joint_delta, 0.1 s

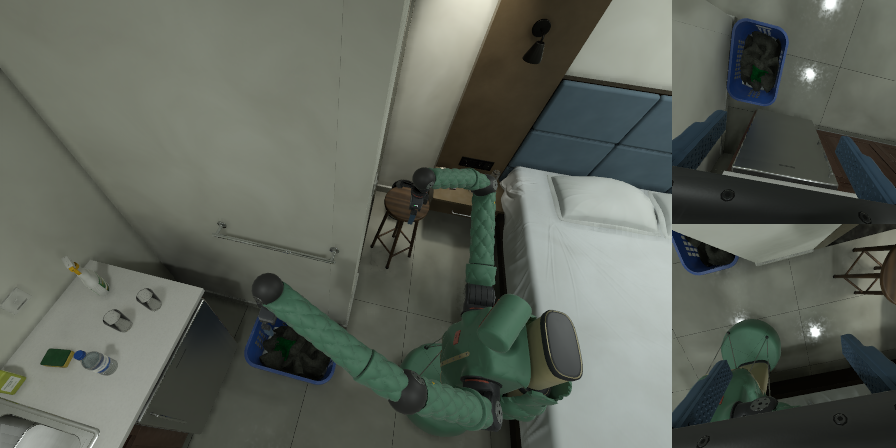R joints 170 60 -126 106 134 -115 44, 487 -418 1263, 0 0 -100, 0 -100 0, 110. L joints 139 12 -135 41 -37 109 -162, 893 197 1320, 0 0 -100, 0 100 0, 110. Torso joints 402. Camera 647 526 2362, 11 -58 -81, -97 -24 4

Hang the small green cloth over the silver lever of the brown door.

R498501502500499500501500 L499500502498498501500500 T477
